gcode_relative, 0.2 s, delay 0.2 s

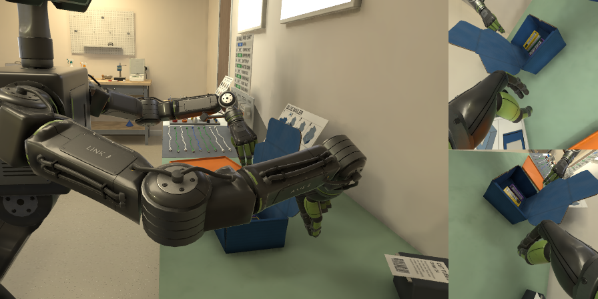R 599 -204 116, 23 2 -97, -8 100 0, 0, tips 14 44 123, 18 51 126, 5 47 124, -10 43 56, -22 42 51. L 566 289 115, 25 0 -97, -8 100 -2, 25, tips 15 -25 124, 24 -65 126, 6 -64 126, -10 -40 66, -22 -39 60. Base. Camera 273 -841 473, 19 95 -26, 98 -18 4

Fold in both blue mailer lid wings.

T1 G91 G1 X5.1 Y1.2 Z-0.6
T2 G91 G1 X6.2 Y0.0 Z-1.1 A0.0 B-0.4 C-0.1 S8.3
T2 M100 (thumb) 0.0 -3.1 0.0
T2 M100 (index) 0.0 3.7 0.1
T2 M100 (middle) 0.0 3.7 0.1
